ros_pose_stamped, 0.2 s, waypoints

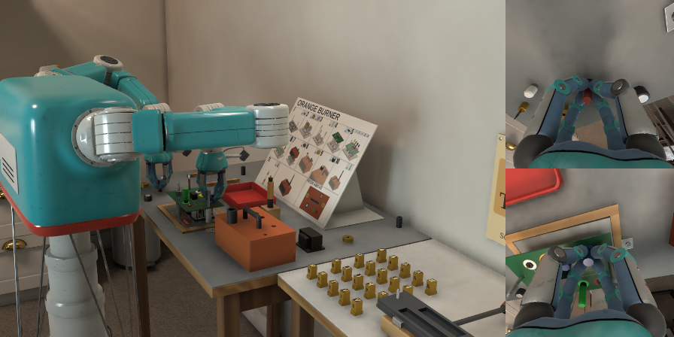R 368 -63 71, 0 0 -100, -91 -42 -1, 11, tips 0 -13 124, 11 0 123, 0 12 123, -14 0 123. L 338 222 24, 0 0 -100, 16 -99 0, 5, tips 0 8 122, 10 0 123, 0 -11 123, -8 0 122. Base. Camera -359 -1467 638, 50 82 -30, 86 -52 0
right_pose: {position: {x: 0.3681, y: -0.0631, z: 0.0707}, orientation: {x: -0.843, y: 0.538, z: -0.001, w: 0.003}}
right_gripper: {position: 0.0114}
right_thumb: {thumb_x: 0.0000, thumb_y: -0.0131, thumb_z: 0.1236}
right_index: {index_x: 0.0111, index_y: 0.0000, index_z: 0.1234}
right_middle: {middle_x: 0.0000, middle_y: 0.0117, middle_z: 0.1233}
right_ring: {ring_x: -0.0141, ring_y: 0.0000, ring_z: 0.1233}
left_pose: {position: {x: 0.3376, y: 0.2216, z: 0.0241}, orientation: {x: 0.997, y: 0.082, z: 0.001, w: 0.001}}
left_gripper: {position: 0.0050}
left_thumb: {thumb_x: 0.0000, thumb_y: 0.0079, thumb_z: 0.1215}
left_index: {index_x: 0.0103, index_y: 0.0000, index_z: 0.1227}
left_middle: {middle_x: 0.0000, middle_y: -0.0105, middle_z: 0.1227}
left_ring: {ring_x: -0.0081, ring_y: 0.0000, ring_z: 0.1222}
base: {forward: 0.0000, left: 0.0000, turn_left: 0.000}

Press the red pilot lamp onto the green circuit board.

right_pose: {position: {x: 0.3680, y: -0.0626, z: 0.0734}, orientation: {x: -0.843, y: 0.538, z: -0.001, w: 0.002}}
right_gripper: {position: 0.0154}
right_thumb: {thumb_x: 0.0000, thumb_y: -0.0161, thumb_z: 0.1226}
right_index: {index_x: 0.0141, index_y: 0.0000, index_z: 0.1224}
right_middle: {middle_x: 0.0000, middle_y: 0.0147, middle_z: 0.1223}
right_ring: {ring_x: -0.0170, ring_y: 0.0000, ring_z: 0.1223}
left_pose: {position: {x: 0.3372, y: 0.2216, z: 0.0244}, orientation: {x: 0.997, y: 0.082, z: 0.001, w: 0.001}}
left_gripper: {position: 0.0000}
left_thumb: {thumb_x: 0.0000, thumb_y: -0.0141, thumb_z: 0.1045}
left_index: {index_x: -0.0238, index_y: 0.0000, index_z: 0.0918}
left_middle: {middle_x: 0.0000, middle_y: 0.0238, middle_z: 0.0925}
left_ring: {ring_x: 0.0250, ring_y: 0.0000, ring_z: 0.0929}
